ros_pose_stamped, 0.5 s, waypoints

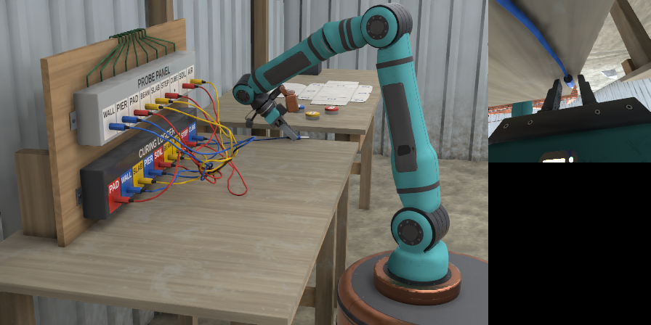R 412 -383 16, -69 2 -72, -3 -100 0, 32. Camera 594 1914 637, -1 -95 -30, -100 1 -1
pose: {position: {x: 0.4122, y: -0.3826, z: 0.0156}, orientation: {x: -0.928, y: 0.016, z: 0.373, w: 0.004}}
gripper: {position: 0.0315}

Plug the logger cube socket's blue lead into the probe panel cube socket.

pose: {position: {x: 0.4121, y: -0.3819, z: 0.0163}, orientation: {x: -0.927, y: 0.011, z: 0.374, w: 0.004}}
gripper: {position: 0.0065}
